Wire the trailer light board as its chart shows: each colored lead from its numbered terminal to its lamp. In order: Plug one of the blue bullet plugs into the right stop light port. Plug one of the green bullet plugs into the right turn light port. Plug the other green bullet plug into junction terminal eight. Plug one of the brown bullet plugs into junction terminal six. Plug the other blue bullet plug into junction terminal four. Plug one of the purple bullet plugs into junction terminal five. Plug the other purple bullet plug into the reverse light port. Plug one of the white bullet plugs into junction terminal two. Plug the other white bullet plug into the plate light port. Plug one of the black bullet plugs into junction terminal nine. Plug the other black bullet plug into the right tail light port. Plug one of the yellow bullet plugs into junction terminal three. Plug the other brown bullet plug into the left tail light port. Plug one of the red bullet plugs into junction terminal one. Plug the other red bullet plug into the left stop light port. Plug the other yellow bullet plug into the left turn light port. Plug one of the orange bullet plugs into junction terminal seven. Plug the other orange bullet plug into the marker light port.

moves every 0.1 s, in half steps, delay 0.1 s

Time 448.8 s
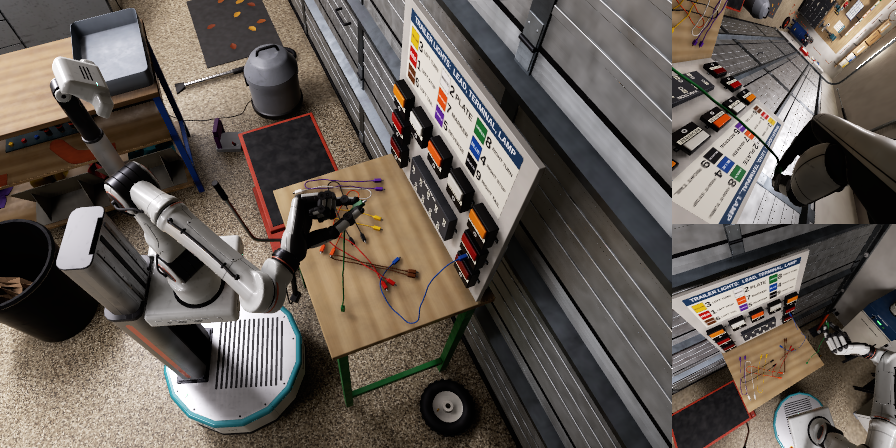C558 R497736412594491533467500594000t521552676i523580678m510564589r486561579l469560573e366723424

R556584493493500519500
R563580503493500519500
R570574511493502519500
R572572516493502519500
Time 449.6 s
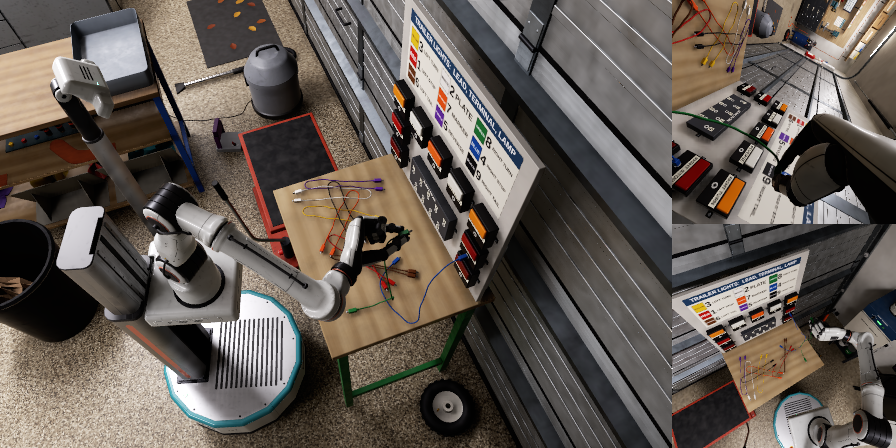C558 R527772416593519533466500594000t521552676i523580678m510564589r486561579l469560573e390728411

R574566520493502519500
R577566521494502516500
R577562521495502513500
R578556523494502512500
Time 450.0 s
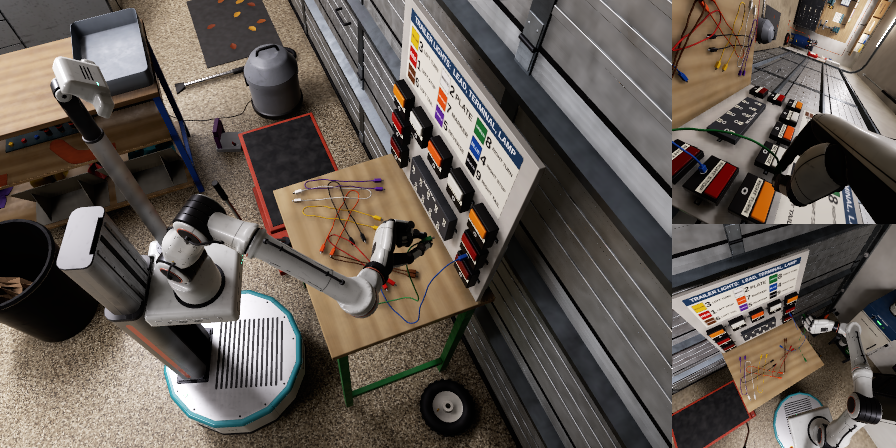C558 R544788420589532532466499594000t521552676i523580678m510564589r486561579l469560573e405734407

R573546522496502506500
R568536521497502504500
R561524520
R554512520t504520493
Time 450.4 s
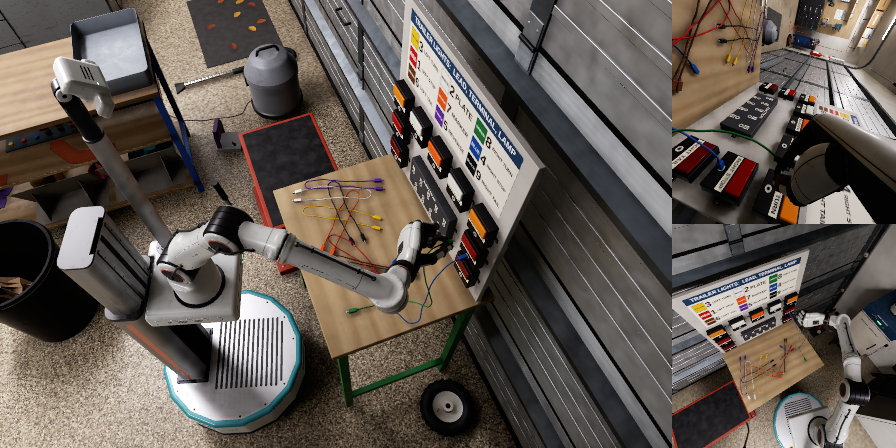C558 R560799424587538531466500594000t521552676i523580678m510564589r486561579l469560573e420744406

R545504516
R535500512
R519498507
R504496503
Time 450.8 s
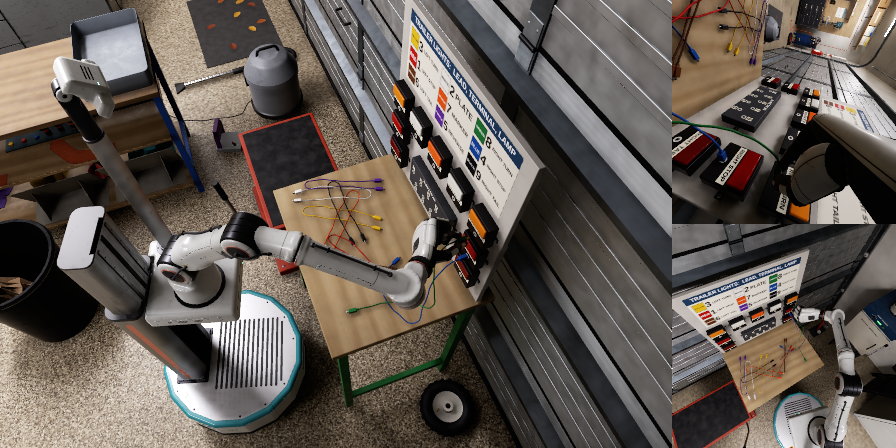C558 R570801428587538531467500594000t522552676i523580678m510564589r486561579l469560573e428751406

hold
hold
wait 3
R498496501
hold
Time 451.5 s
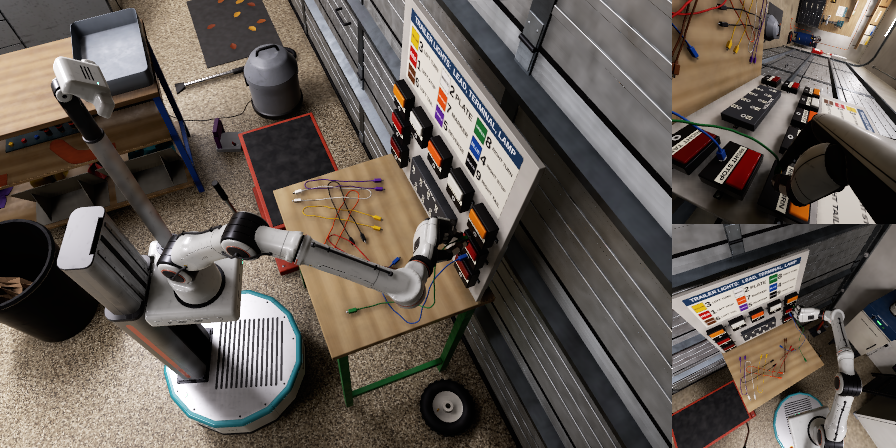C558 R570800428588537530467500594000t522552676i523580678m510564589r486561579l469560573e428752406

hold
hold
R498498501
R503498501498500505500
R506496504498500510500
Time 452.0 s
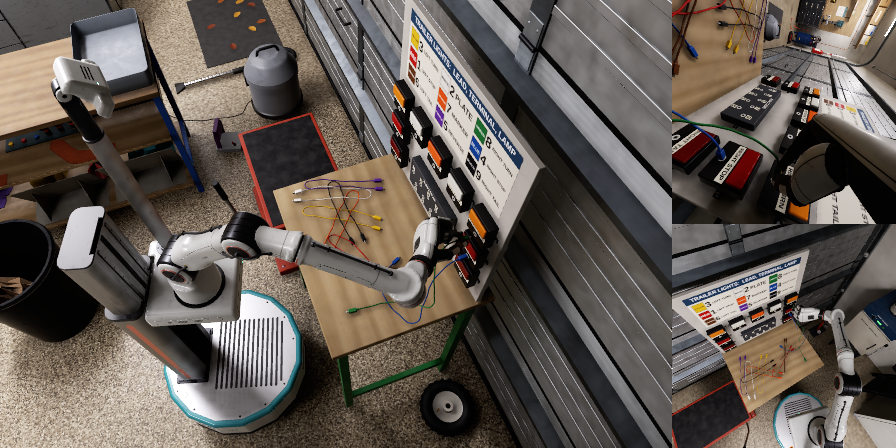C558 R570800428587538530467500594000t522552676i523580678m510564589r486561579l469560573e428752406

R509494505496500511500
R506494504496500511500
R506496504496500511500
R506496504497500508500
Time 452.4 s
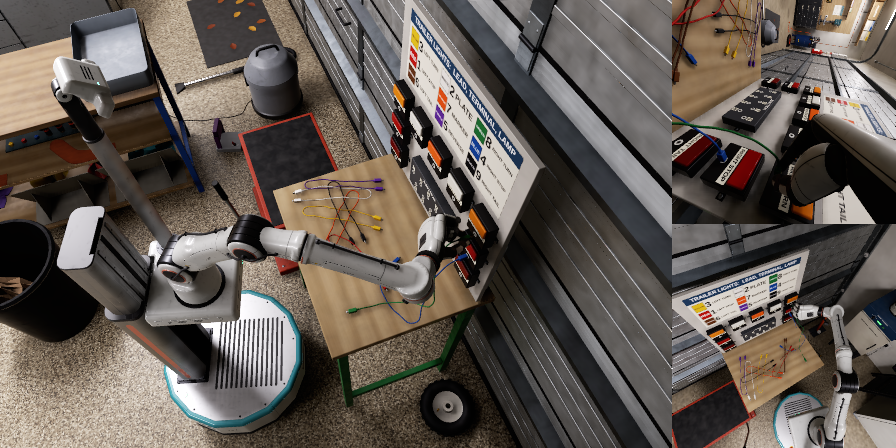C558 R572800429584546529467500594000t522552676i523580678m510564589r486561579l469560573e431755406

R506496504
R506498504
R505498502
R505498502
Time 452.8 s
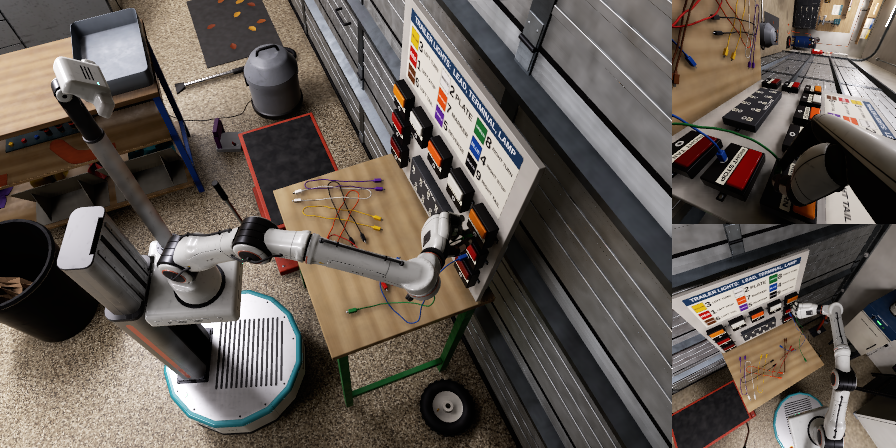C558 R574800430582549529467500594000t522552676i523580678m510564589r486561579l469560573e434758406

R505496502
R505498502
hold
hold
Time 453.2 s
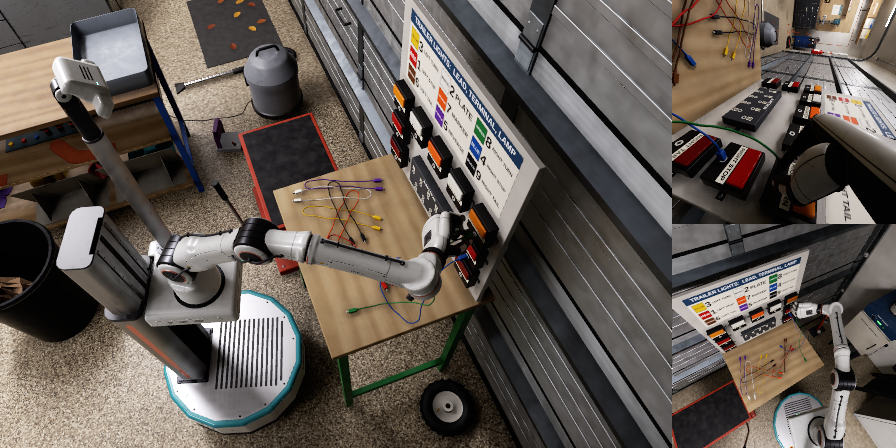C558 R574800430582549529467500594000t522552676i523580678m510564589r486561579l469560573e434759406

R505498502
R506498504
R509498505
R509500505
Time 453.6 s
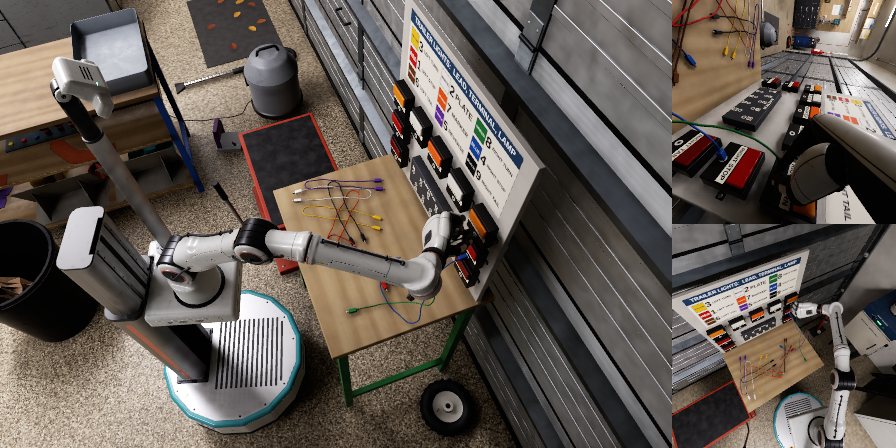C558 R574800430582549529467500594000t523553676i523581678m510564589r486561579l469560573e435759406

R509500505t501519494
hold
R509502505
hold
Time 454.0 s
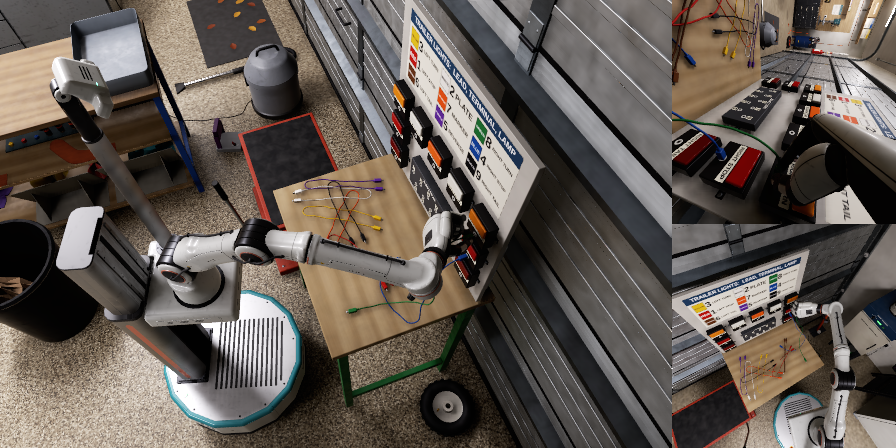C558 R574799430582549529467500594000t524553676i523581678m510564589r486561579l469560573e435759406

hold
hold
R510502506t499519493
R510504506
R512504506
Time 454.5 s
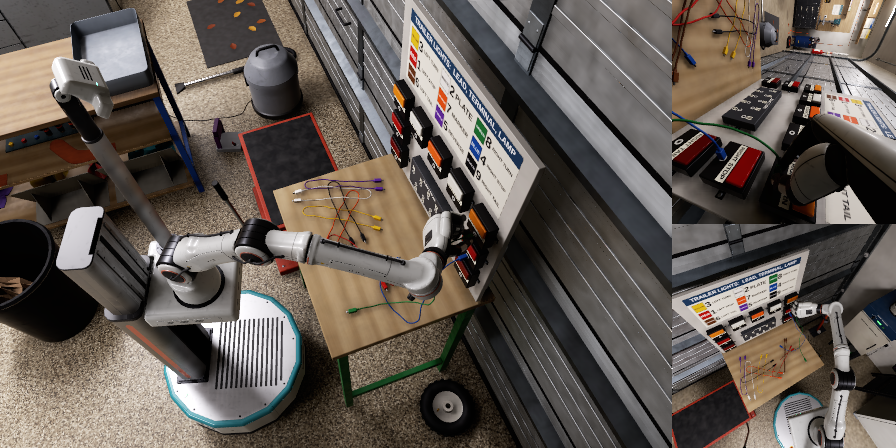C558 R575800430582549529467500594000t524553676i523581678m510564589r486561579l469560573e435759406

R512504506
R512506506
R504502505t501520493
R503498505
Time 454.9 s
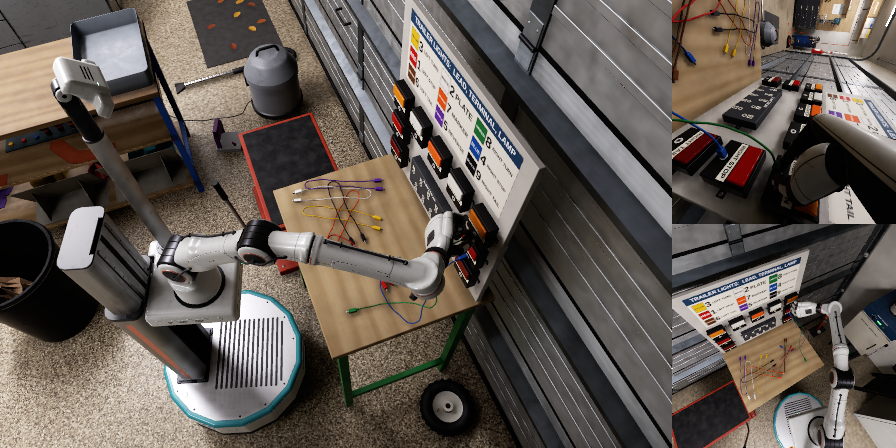C558 R576801430582549529467500594000t523553676i523581678m510564589r486561579l469560573e436761406

R504498505
R504498505
hold
hold
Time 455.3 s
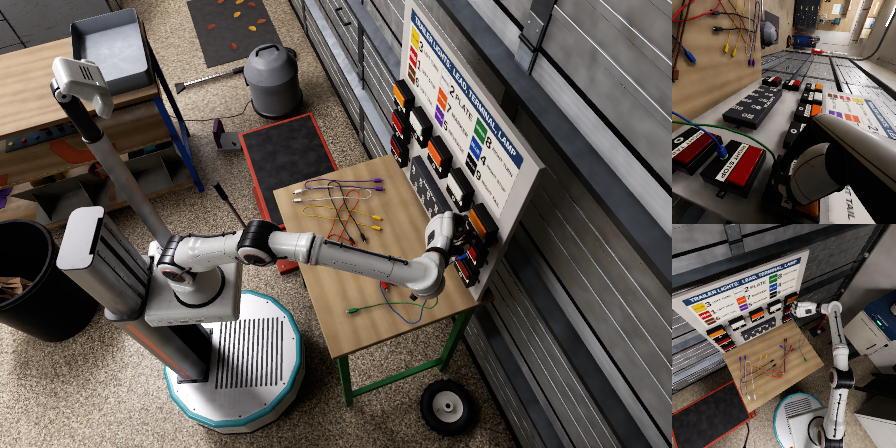C558 R576801430582549529467500594000t523553676i523581678m510564589r486561579l469560573e436761406

hold
R501498502
R498496501
R498494501
R498492501
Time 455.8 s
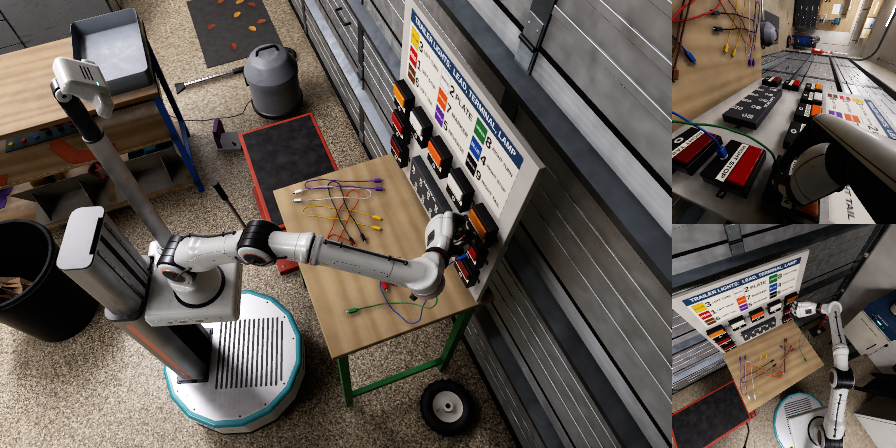C558 R576800430582549529467500594000t523553676i523581678m510564589r486561579l469560573e436761406

hold
hold
hold
R500496500
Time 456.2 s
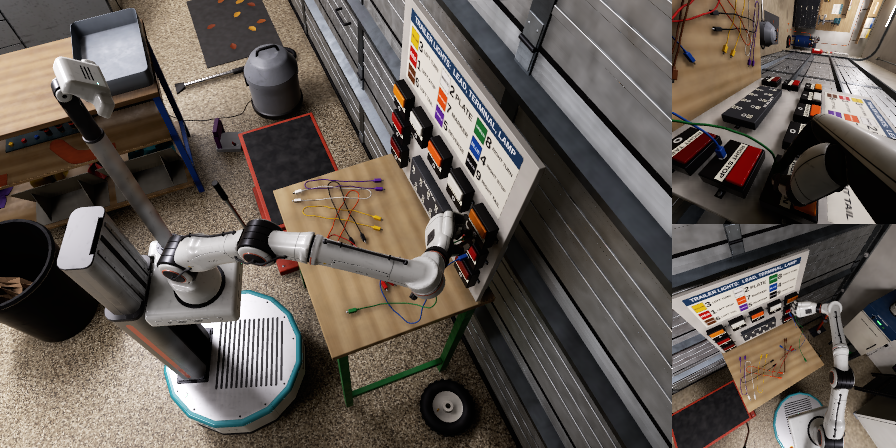C558 R576800430582549529467500594000t523553676i523581678m510564589r486561579l469560573e436761406

R503494501
R505494502
R508496503
R508496503
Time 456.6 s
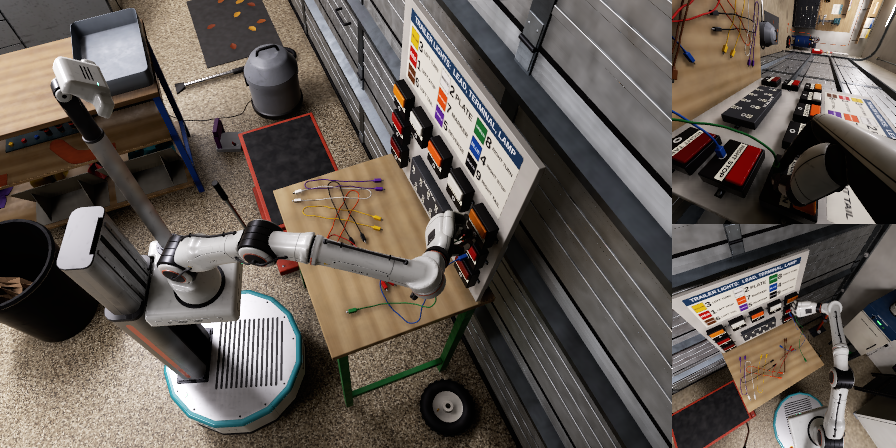C558 R576800430582549529467500594000t523553676i523581678m510564589r486561579l469560573e437761406

R509498505
R509500505
R512500506
hold
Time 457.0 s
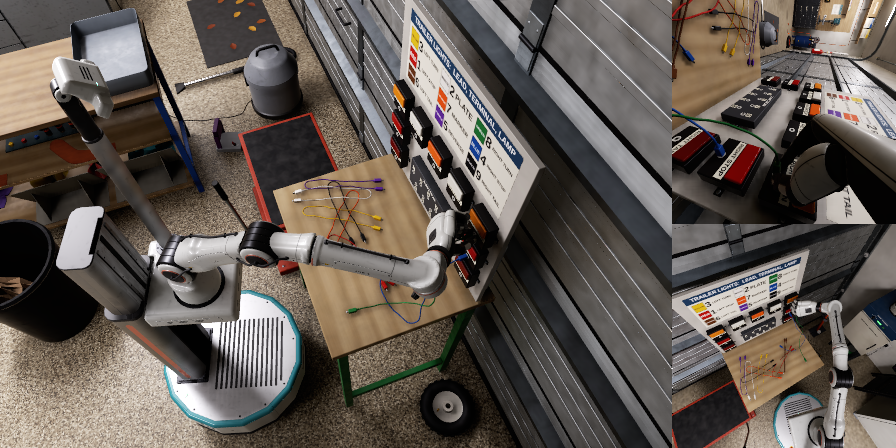C558 R577799430582549529467500594000t524553676i523581678m510564589r486561579l469560573e437763406

hold
R503500501
R492500497
R484500494
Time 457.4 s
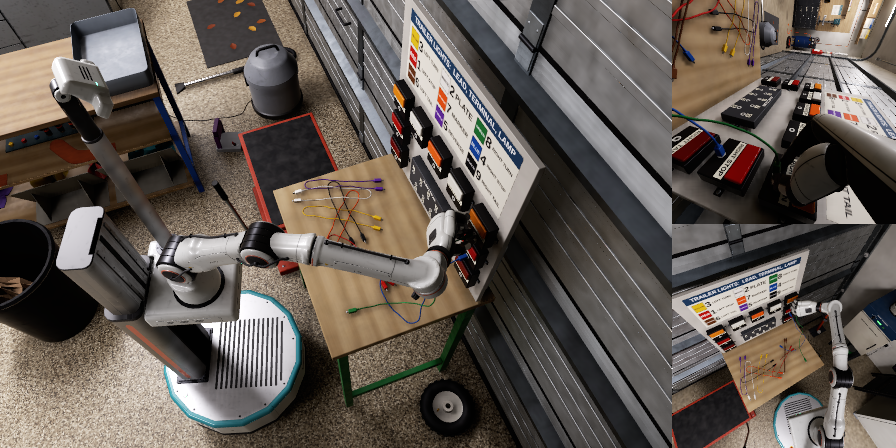C558 R577799430582549529467500594000t524553676i523581678m510564589r486561579l469560573e437763406

R477498493
hold
R490496498
hold
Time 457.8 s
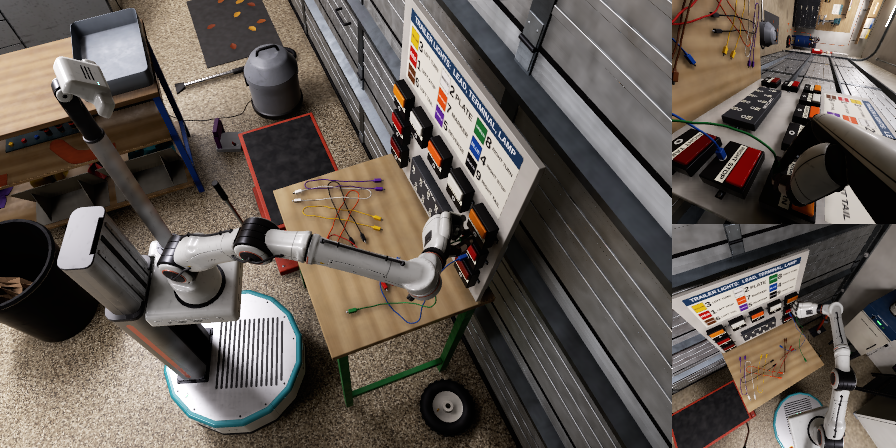C558 R574799429583548529467500594000t523553676i523581678m510564589r486561579l469560573e434758406

hold
hold
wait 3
R496498500
hold
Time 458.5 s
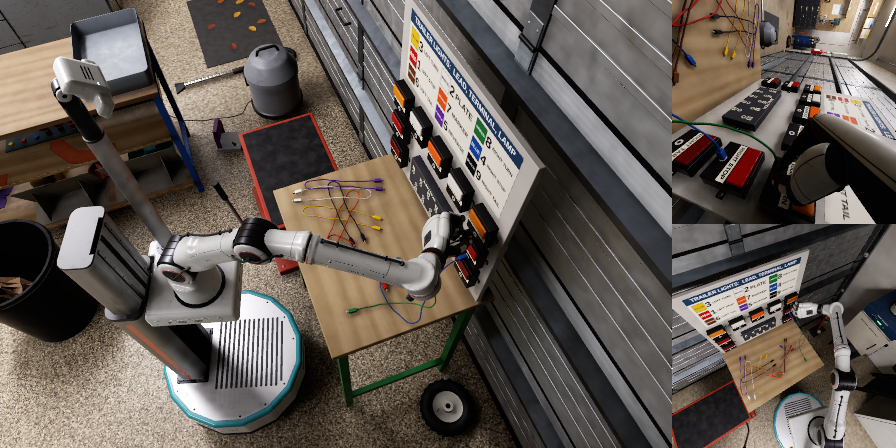C558 R574799429583548529467500594000t523553676i523581678m510564589r486561579l469560573e434758406

hold
hold
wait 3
R479490493
R457484485
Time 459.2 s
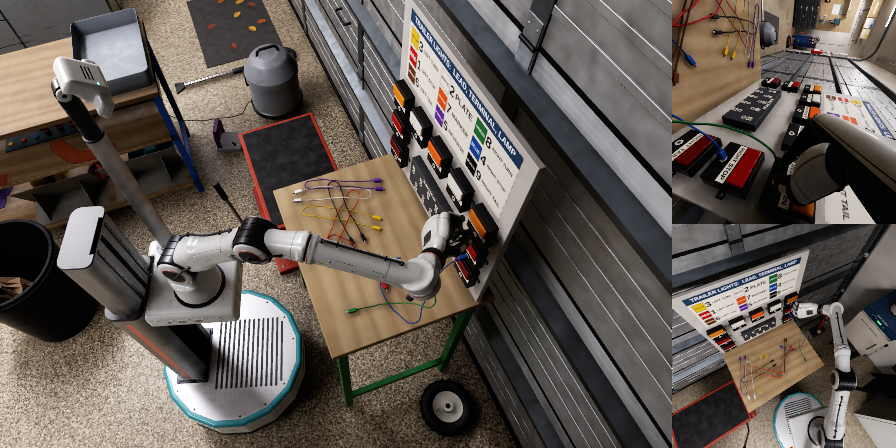C558 R574799429583548529467500594000t523553676i523581678m510564589r486561579l469560573e434758406

R436480478
R426490476499498503500
R426526471499492503500
R434564470501486502500
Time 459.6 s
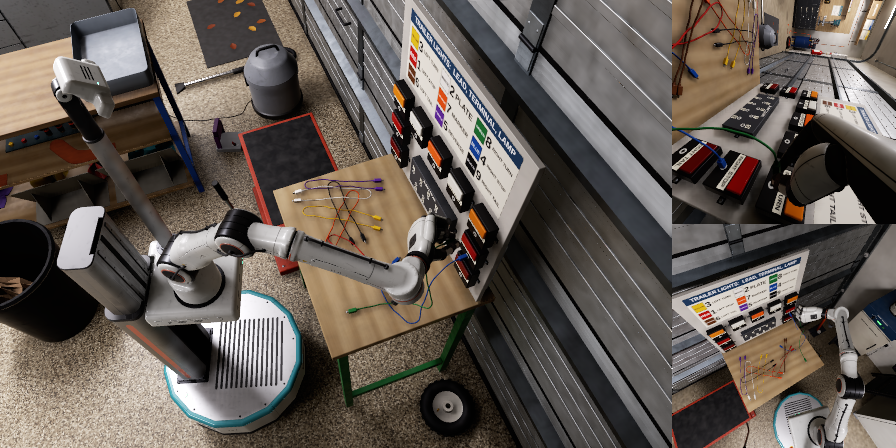C558 R562797425583548529467500594000t523553676i523581678m510564589r486561579l469560573e424747406

R441588469501482502500
R441588471499478503500
R441588471499476503500
R443588470499476503500
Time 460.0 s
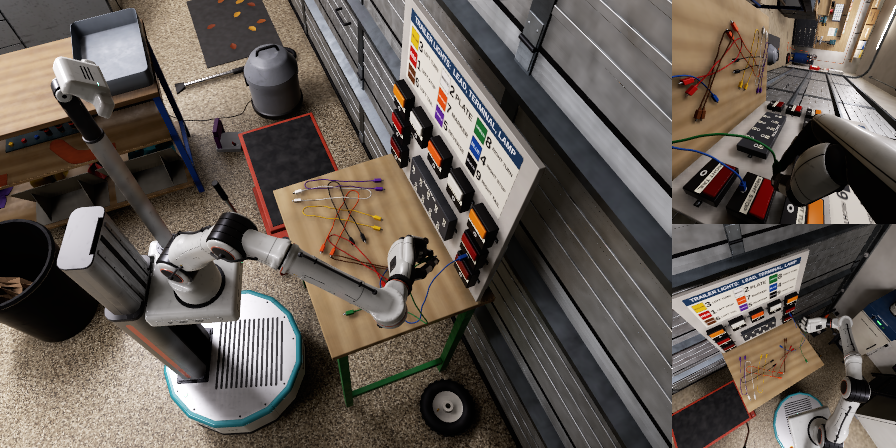C558 R548813419579548539456500590000t523553676i523581678m510564589r486561579l469560573e422747402

R443590470499478503500
R441590471499478503500
R442590472499476503500
R444590471499476503500
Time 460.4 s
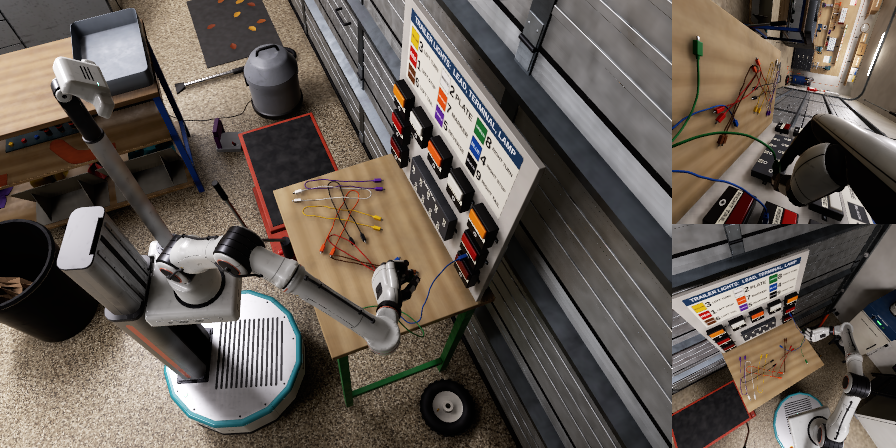C558 R536832413571549551442500581000t523553676i523581678m510564589r486561579l469560573e426753395

R443590470499478503500
R443588470498478501500
R445586473498478501500
R448584474497478504500
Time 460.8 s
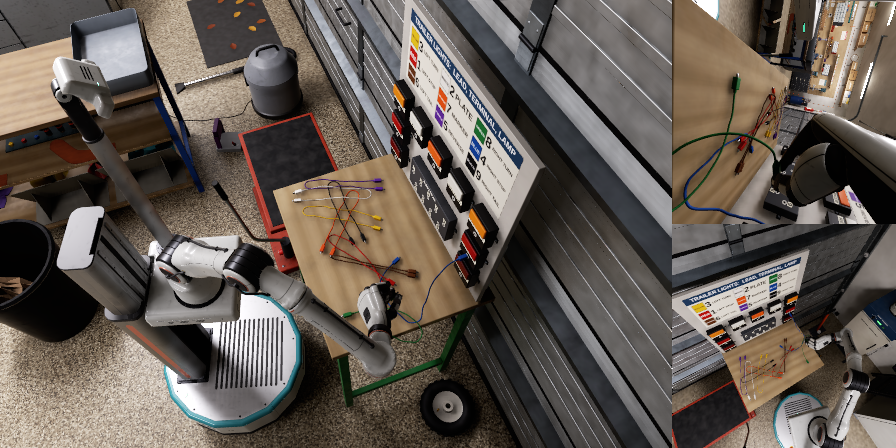C558 R523852407562549562429500571000t523553676i523581678m510564589r486561579l469560573e430762389

R451580477497482504500
R460572482498486501500
R466564485498490501500
R474556488
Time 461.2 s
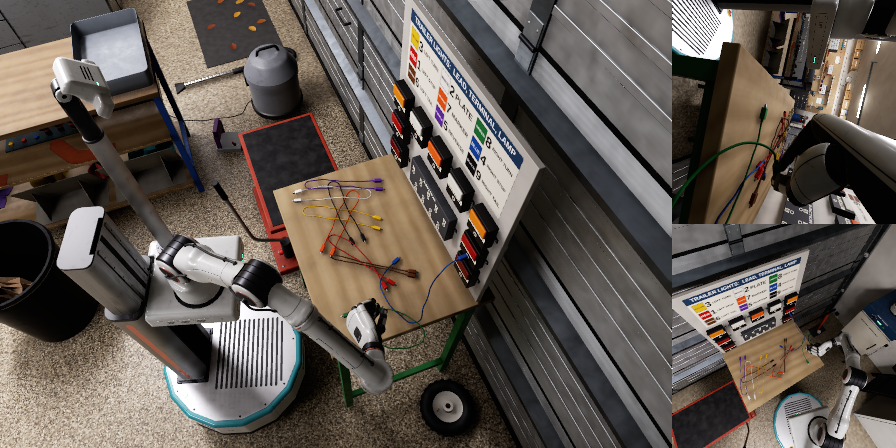C558 R512869402552549569420500560000t523553676i523581678m510564589r486561579l469560573e434773383

R484546494
R494536501
R498520501
hold
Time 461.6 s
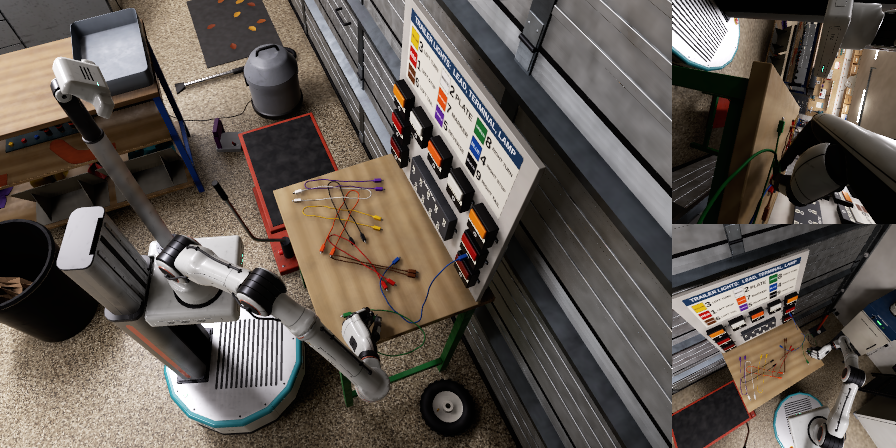C558 R509880401551550570419500559000t523553676i523581678m510564589r486561579l469560573e436779381

R498498501498500501500
hold
hold
R498500501
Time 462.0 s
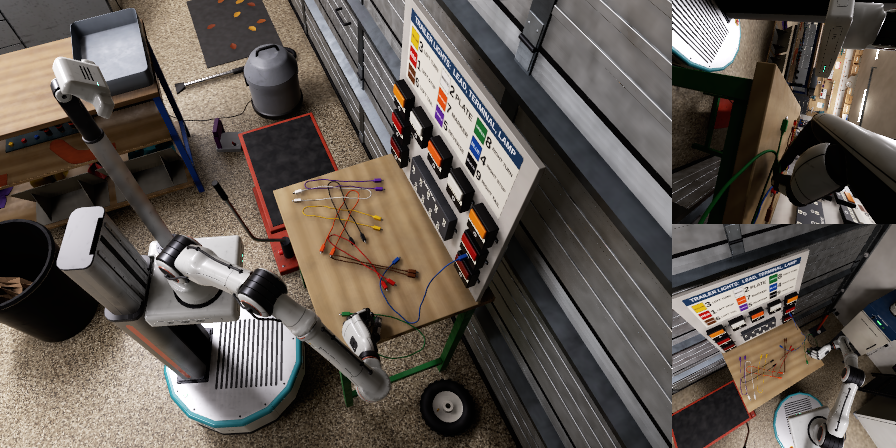C558 R509881401550550570419500558000t523553676i523581678m510564589r486561579l469560573e436779381

R498504501
R498508501
R498510501t502520493
R498510501
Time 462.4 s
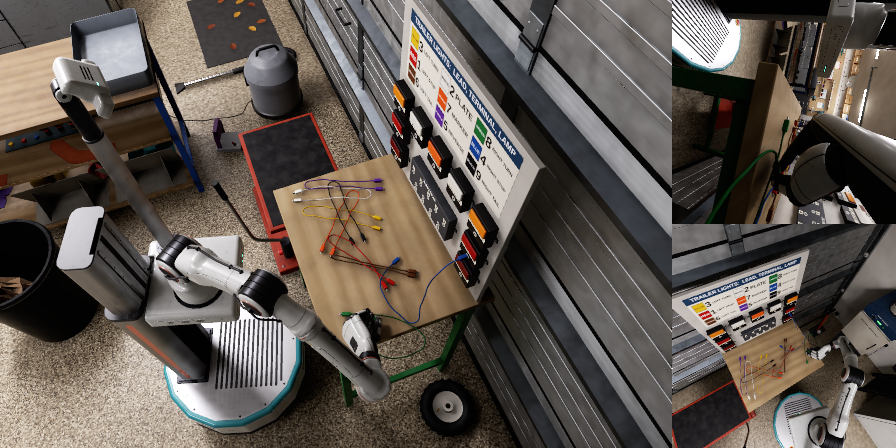C558 R509882401550550570419500558000t523553676i523581678m510564589r486561579l469560573e436780381

R498508501
R498508501
R498510501
R498510501t500520493
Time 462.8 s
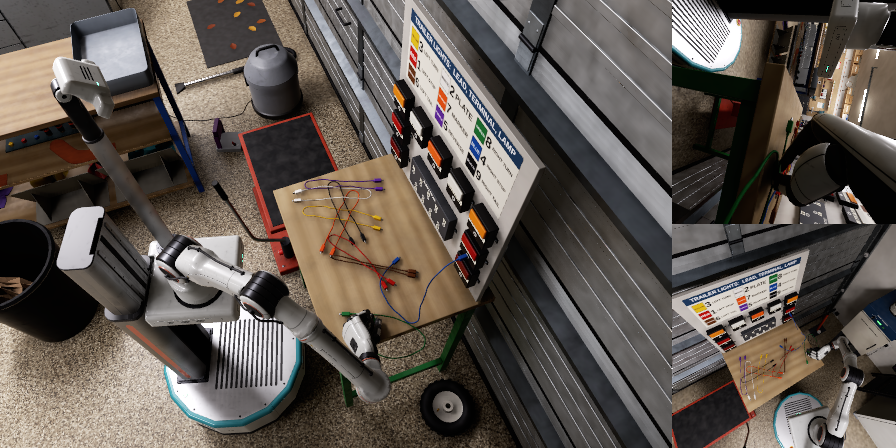C558 R509884401550550570419500559000t523553676i523581678m510564589r486561579l469560573e437781380

R498498501
hold
hold
hold
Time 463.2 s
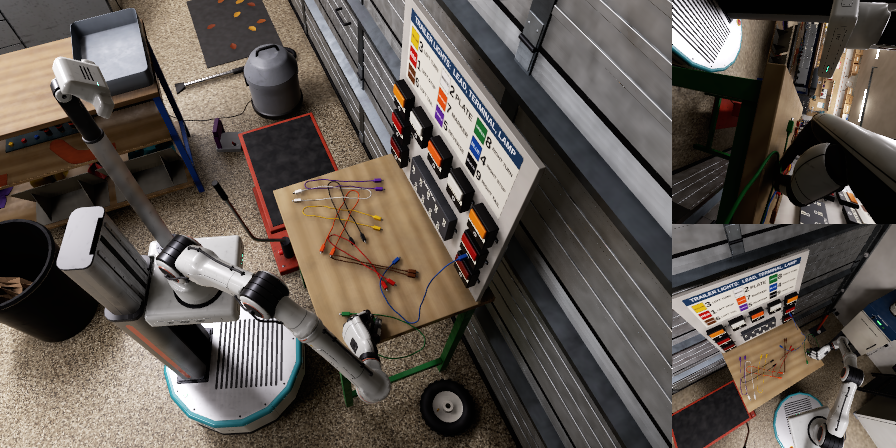C558 R509884400550551570419500559000t521553676i523581678m510564589r486561579l469560573e437782380

hold
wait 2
Rt502517495i503483494m500500502r500500501l501499501
Rt501506498i501493497m500500503r500500505l502497504
R498496501t500495500i500503499m499498509r500497511l501498507
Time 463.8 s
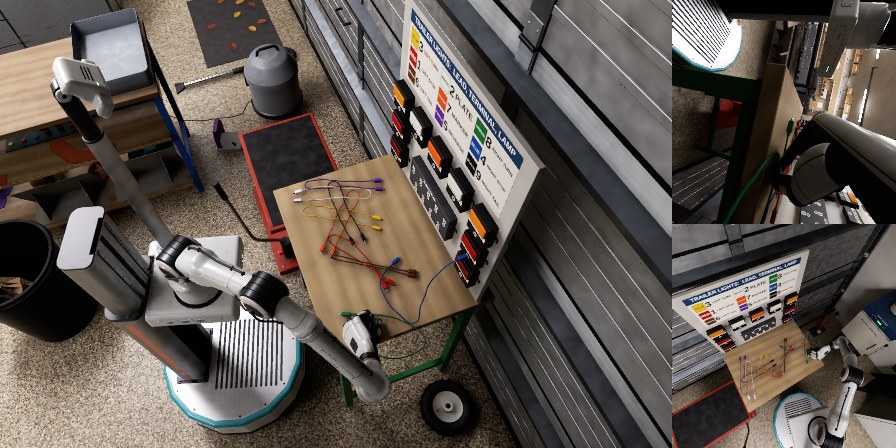C558 R509885401550551570419500559000t521553676i523581678m510564589r486561580l469559573e437782380

Rt500492501i499506500m499499514r500498508l501497509
Rt500492501i499506501m499499512l500499507
Ri499505501r500500503l500499505
Rt500499500i500501500m500500503r500500503
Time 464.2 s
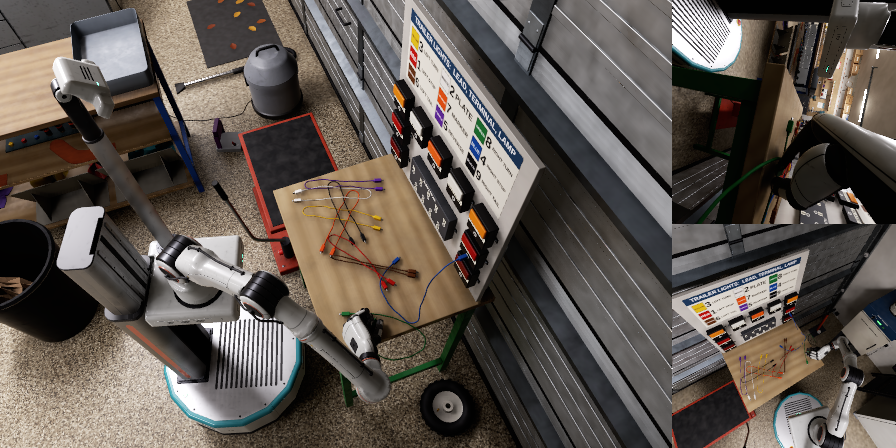C558 R509884401550551570419500559007t521546677i522587678m509562603r486558589l470556582e437781380

Rr500500503
Rr500499502
Rr500499502
R496482500
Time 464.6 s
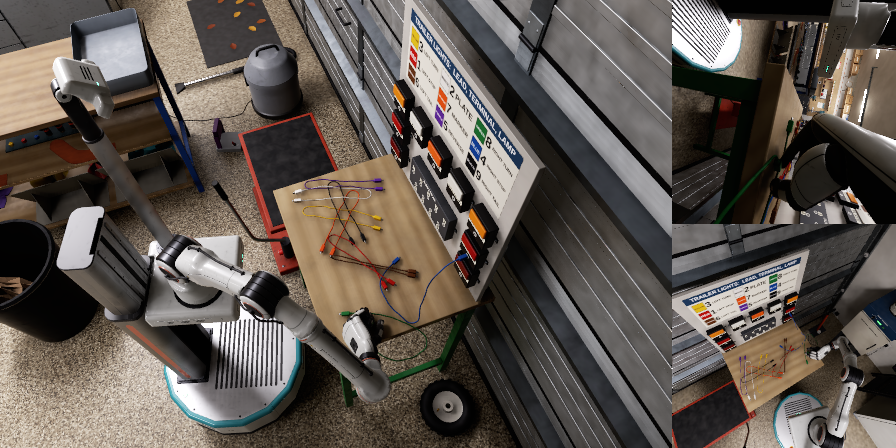C558 R509884401550550570419500559008t521545677i522588678m509562605r486558592l469556584e437781380

R495460498
R493446495
R489448492
R491452491
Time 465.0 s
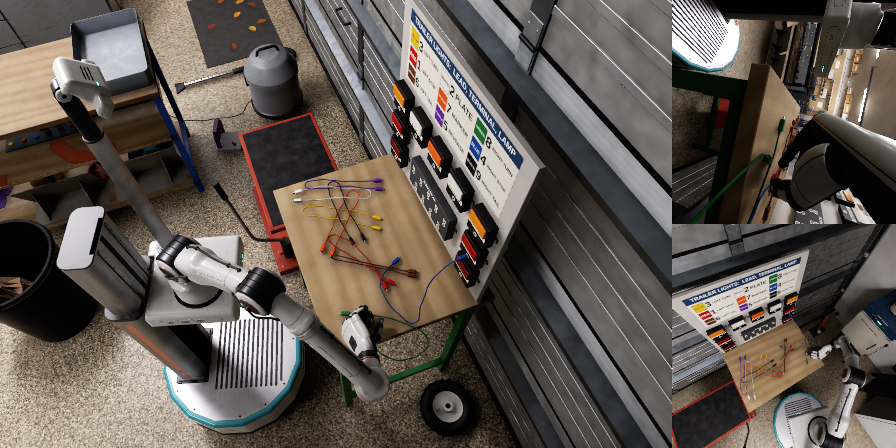C558 R508877400551551570419500559008t521545677i522588678m509562605r486557594l470556584e435776381

R491462491
R493474495
hold
hold
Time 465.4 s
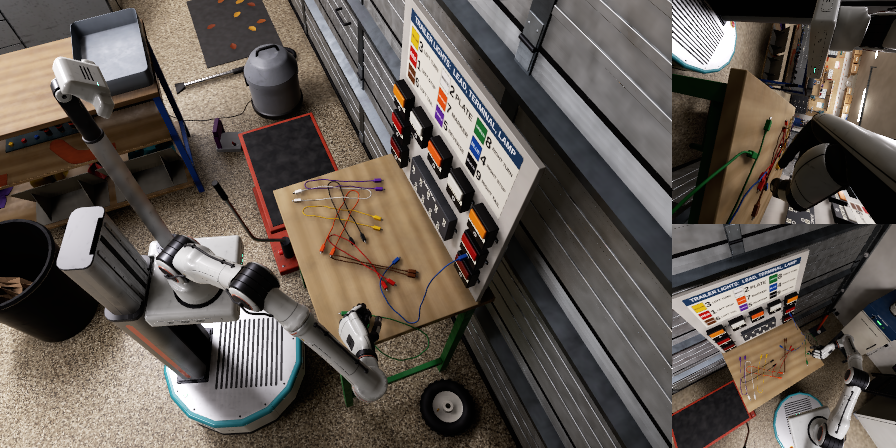C558 R507869398551551570419500559008t521545677i522588678m509562605r486557594l470556584e432771381

hold
R498498501
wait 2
R499498503
hold
